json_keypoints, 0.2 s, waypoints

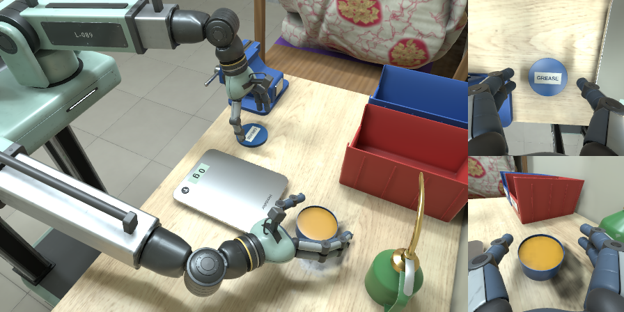R 807 115 58, 49 84 -21, 87 -48 12, 107, tips 0 -63 146, 12 61 147, -12 61 147. L 562 312 54, 25 3 -97, 0 -100 -4, 99, tips 0 59 145, 12 -58 146, -12 -58 146. Camera 863 -247 624, -37 56 -74, 87 49 -6
{"right": {"points": [747.5, 13.2, 82.9, 751.8, 144.9, 50.6, 861.8, 84.2, 65.7], "thumb": [0.0, -62.6, 145.7], "index": [11.5, 61.0, 146.6], "middle": [-11.5, 61.0, 146.6]}, "left": {"points": [532.3, 307.8, 170.1, 561.5, 252.2, 51.6, 562.0, 371.5, 56.0], "thumb": [0.0, 58.9, 145.4], "index": [11.5, -57.5, 146.4], "middle": [-11.5, -57.5, 146.4]}}

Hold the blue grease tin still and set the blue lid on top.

{"right": {"points": [747.5, 13.2, 57.9, 751.6, 145.0, 25.5, 862.0, 84.1, 40.7], "thumb": [0.0, -62.8, 145.7], "index": [11.5, 61.1, 146.8], "middle": [-11.5, 61.1, 146.8]}, "left": {"points": [557.5, 312.2, 148.5, 566.1, 255.0, 27.7, 566.1, 373.7, 29.9], "thumb": [0.0, 59.3, 145.1], "index": [11.5, -57.7, 146.2], "middle": [-11.5, -57.7, 146.2]}}
